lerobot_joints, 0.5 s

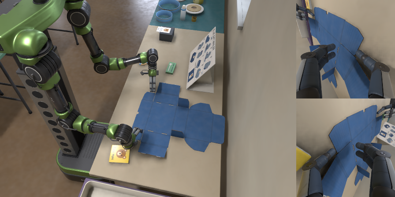R joints 13 -3 108 9 -104 -82, 470 -184 39, 23 71 -66, 21 63 75, 50, tips 0 -34 146, 12 33 146, -12 33 146. L joints 14 4 100 9 -105 -92, 496 202 40, 12 -74 -66, -11 65 -75, 50, tips 0 34 145, 12 -33 147, -12 -33 147. Torso joints 582. Base. Camera 672 -910 1243, -12 64 -75, 99 17 -1
{"right_j1.pos": 12.6, "right_j2.pos": -2.9, "right_j3.pos": 108.1, "right_j4.pos": 9.0, "right_j5.pos": -104.1, "right_j6.pos": -82.2, "right_grip.pos": 40, "right_thumb_x.pos": 0.0, "right_thumb_y.pos": -34.4, "right_thumb_z.pos": 145.8, "right_index_x.pos": 11.5, "right_index_y.pos": 32.8, "right_index_z.pos": 146.3, "right_middle_x.pos": -11.5, "right_middle_y.pos": 32.8, "right_middle_z.pos": 146.3, "left_j1.pos": 14.2, "left_j2.pos": 4.3, "left_j3.pos": 100.1, "left_j4.pos": 8.8, "left_j5.pos": -104.8, "left_j6.pos": -92.4, "left_grip.pos": 40, "left_thumb_x.pos": 0.0, "left_thumb_y.pos": 34.5, "left_thumb_z.pos": 145.5, "left_index_x.pos": 11.5, "left_index_y.pos": -33.0, "left_index_z.pos": 146.8, "left_middle_x.pos": -11.5, "left_middle_y.pos": -33.0, "left_middle_z.pos": 146.8, "t1.pos": 581.9, "forward.pos": 0.0, "left.pos": 0.0, "turn_left.pos": 0.0}

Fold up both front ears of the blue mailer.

{"right_j1.pos": 11.9, "right_j2.pos": -3.3, "right_j3.pos": 107.3, "right_j4.pos": 10.9, "right_j5.pos": -102.7, "right_j6.pos": -81.2, "right_grip.pos": 40, "right_thumb_x.pos": 0.0, "right_thumb_y.pos": -34.7, "right_thumb_z.pos": 145.8, "right_index_x.pos": 11.5, "right_index_y.pos": 32.4, "right_index_z.pos": 146.7, "right_middle_x.pos": -11.5, "right_middle_y.pos": 32.4, "right_middle_z.pos": 146.7, "left_j1.pos": 13.6, "left_j2.pos": 3.8, "left_j3.pos": 99.5, "left_j4.pos": 10.8, "left_j5.pos": -103.7, "left_j6.pos": -91.1, "left_grip.pos": 41, "left_thumb_x.pos": 0.0, "left_thumb_y.pos": 34.8, "left_thumb_z.pos": 145.5, "left_index_x.pos": 11.5, "left_index_y.pos": -33.3, "left_index_z.pos": 146.9, "left_middle_x.pos": -11.5, "left_middle_y.pos": -33.3, "left_middle_z.pos": 146.9, "t1.pos": 581.7, "forward.pos": 0.0, "left.pos": 0.3, "turn_left.pos": 0.0}
